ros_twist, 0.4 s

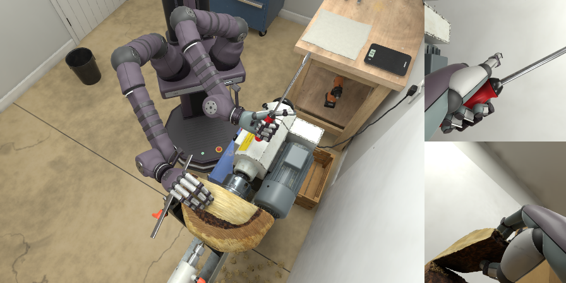R 869 -129 1286, 76 61 -22, 22 8 97, 24, tips 17 20 140, 20 60 141, 5 56 140, -12 54 136, -28 56 121. L 744 120 1333, 87 19 45, -4 -89 46, 0, tips 71 -110 88, 21 -22 66, 5 -25 55, -11 -26 51, -26 -24 61. Camera 1102 -148 2053, -47 9 -88, 24 97 -3

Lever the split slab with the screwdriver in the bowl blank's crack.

right_twist: {linear: {x: 0.000, y: 0.000, z: 0.000}, angular: {x: 0.00, y: 0.00, z: 0.00}}
right_gripper: {position: 0.009}
right_thumb: {thumb_x: 0.000, thumb_y: 0.000, thumb_z: 0.000}
right_index: {index_x: 0.000, index_y: 0.000, index_z: 0.000}
right_middle: {middle_x: 0.000, middle_y: 0.000, middle_z: 0.000}
right_ring: {ring_x: 0.000, ring_y: 0.000, ring_z: 0.000}
right_little: {little_x: 0.000, little_y: 0.000, little_z: 0.000}
left_twist: {linear: {x: 0.010, y: -0.035, z: -0.072}, angular: {x: 0.45, y: 0.51, z: 0.01}}
left_gripper: {position: 0.000}
left_thumb: {thumb_x: 0.000, thumb_y: 0.000, thumb_z: 0.000}
left_index: {index_x: 0.000, index_y: 0.000, index_z: 0.000}
left_middle: {middle_x: 0.000, middle_y: 0.000, middle_z: 0.000}
left_ring: {ring_x: 0.000, ring_y: 0.000, ring_z: 0.000}
left_little: {little_x: 0.000, little_y: 0.000, little_z: 0.000}
